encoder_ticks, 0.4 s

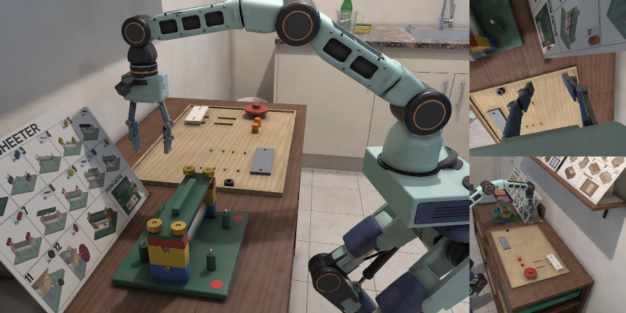R joints 4 51 -11 49 9 80 94, 674 -100 128, 0 0 -100, 96 -28 0, 72. Torso joints 240. Base. Camera 552 863 548, -9 -90 -44, -100 10 -1
2098,2630,1925,2607,2147,2961,3114,72,240,0,0,2048

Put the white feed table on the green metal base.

2198,2686,1926,2537,2149,2970,2997,76,240,0,0,2048
